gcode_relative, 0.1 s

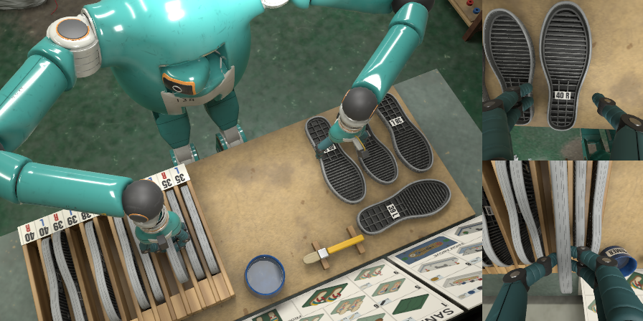R 493 -206 179, 14 -3 -99, 0 100 -3, 5, tips 0 -13 144, 12 10 145, -12 10 145. L 399 281 88, -1 1 -100, -1 -100 -1, 91, tips 0 55 145, 12 -53 146, -12 -53 147. Base. Camera 727 -110 1118, -35 13 -93, 38 92 -2

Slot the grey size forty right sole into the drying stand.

T1 G91 G1 X-0.1 Y-0.5 Z-2.3 A-0.3 B-0.2 C-0.5 S0.0
T2 G91 G1 X0.3 Y-0.5 Z-4.5 A0.0 B0.0 C0.0 S91.5
